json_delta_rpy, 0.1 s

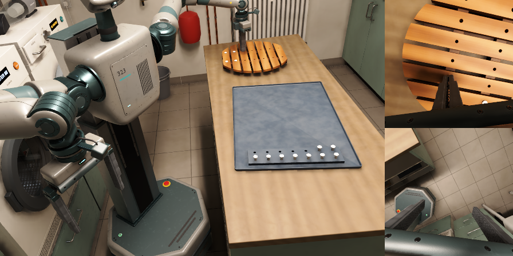R 402 -453 242, 0 0 -100, 0 -100 0, 128. L 133 823 53, 1 1 -100, 79 -61 1, 3. Base. Camera 901 -672 791, -51 62 -60, 82 56 -12

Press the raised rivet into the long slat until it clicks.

{"left": {"position": {"x": 0.3, "y": 0.3, "z": 4.5}, "grip": 0.05}}
